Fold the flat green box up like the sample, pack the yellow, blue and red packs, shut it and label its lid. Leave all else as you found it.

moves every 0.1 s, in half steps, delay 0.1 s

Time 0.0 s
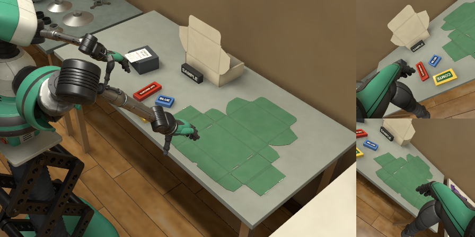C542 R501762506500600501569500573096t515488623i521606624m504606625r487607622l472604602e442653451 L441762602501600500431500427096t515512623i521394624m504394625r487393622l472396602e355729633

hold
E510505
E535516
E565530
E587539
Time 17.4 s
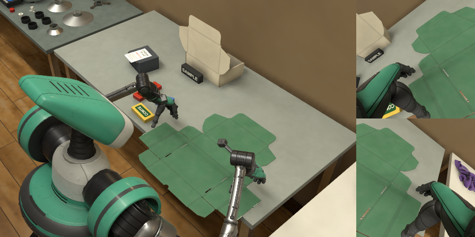C542 R558793485481598497575517563096t515488623i521606624m504607625r487607622l472604602e523777397 L488795569494598482425484436096t515512623i521394624m504394625r487393622l472396602e393775551

B481506498
hold
hold
hold
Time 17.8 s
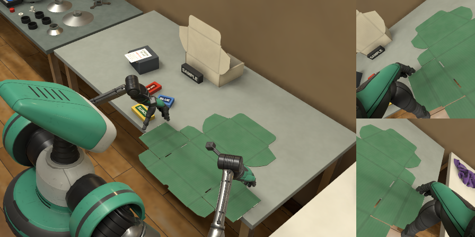C542 R551792482482598497576516563096t515488623i521606624m504606625r487607622l472604602e518777395 L482794566495598482424485436096t515512623i521394624m504394625r487393622l472396602e388775549

hold
hold
hold
hold
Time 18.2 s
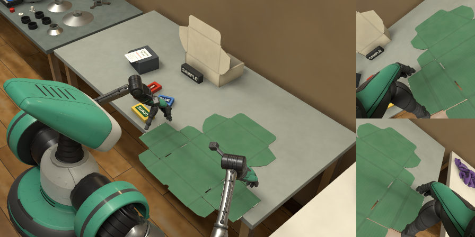C542 R552792482481598497576516563096t515488623i521606624m504606625r487607622l472604602e519777395 L482794566495598482424485436096t515512623i521394624m504394625r487393622l472396602e389775549

hold
hold
hold
Rt504502501i500502499
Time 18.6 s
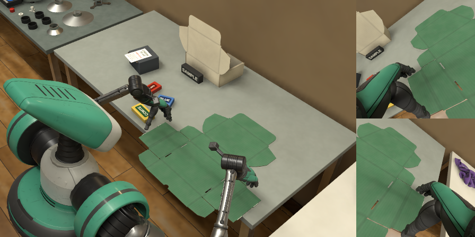C542 R552792483481598497576516563096t515488623i521606624m504606625r487607622l472604602e519777395 L483794566495598482424485436096t515512623i521394624m504394625r487393622l472396602e388775549

Rt530521502i501510496m500507499r500502499
Rt555551491i503526485m500523494r499512496l498503498
Rt555578471i505533477m500537484r497520491l494509493
Rt522589454i505528477m500536480r496532480l490515487
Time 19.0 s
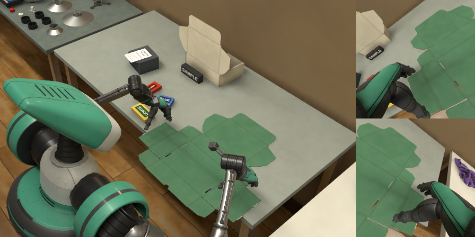C542 R552792483481598497576516563081t569532616i524627613m504629620r486618618l470606601e519777395 L483794566495598482424485436096t515512623i521394624m504394625r487393622l472396602e388775549

Rt487571459i503518483m501519488r496525482l490518483
Ri501508491m501508493l493512488
Rt484515492m500505495r499506493
Rt493504498i500501499l499502497
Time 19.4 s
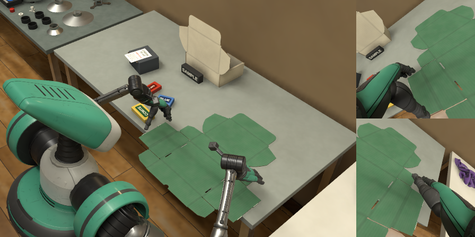C542 R552792483481598497576516563029t558602576i526641600m505650605r483643600l460622586e519777395 L483794566495598482424485436096t515512623i521394624m504394625r487393622l472396602e388775549

Ri500501499 Lt519506497i500497499m500497500r500497499l499498499
hold
Rt500501499i500501498 Lt518505497
Lt514502498
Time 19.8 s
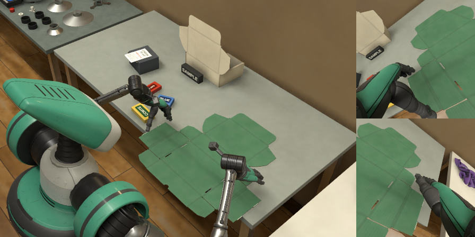C542 R552792483481598497576516563029t556603575i526642599m504653602r482645597l460621587e519777395 L483794566495598482424485436096t533518620i521392623m504391625r487391621l471394601e388775549

Lt513500498
Ri500501499 Lt516500496
Ri500501499 Lt518499495
Lt518499494
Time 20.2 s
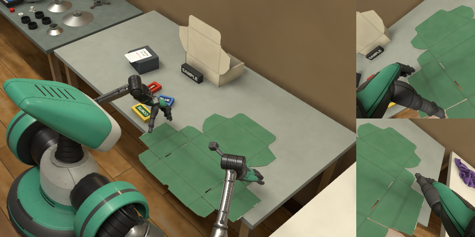C542 R552792483481598497576516563028t556604574i526641600m504653602r482645597l460621587e519777395 L483794566495598482424485436096t552518616i521392623m504391625r487390621l471394601e388775549

Ri500502498 Lt517498493
Ri501502497 Lt518498492
Ri501502497 Lt516497491
Ri500501499 Lt514497492
